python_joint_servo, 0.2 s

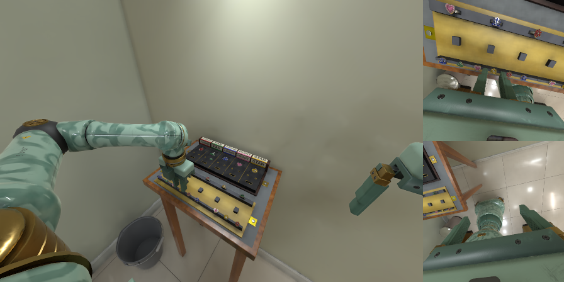R joints 126 39 -89 113 -106 121 -145, 418 -145 214, 0 0 -100, 0 -100 0, 110. L joints 97 74 -92 128 119 -105 87, 392 320 24, 0 0 -100, -1 -100 0, 26. Torso joints 264. Base. Head 32 34. Camera 172 48 435, 70 45 -55, 54 -84 0
right.servo_j([2.204, 0.676, -1.553, 1.969, -1.854, 2.108, -2.537])
right.gripper.move(0.110)
left.servo_j([1.701, 1.298, -1.603, 2.238, 2.078, -1.832, 1.515])
left.gripper.move(0.026)
torso.move(0.264)
base.move(0.000, 0.000, 0.000)
head.move(0.565, 0.585)

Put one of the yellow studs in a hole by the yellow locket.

left.servo_j([1.678, 1.295, -1.608, 2.236, 2.045, -1.808, 1.506])
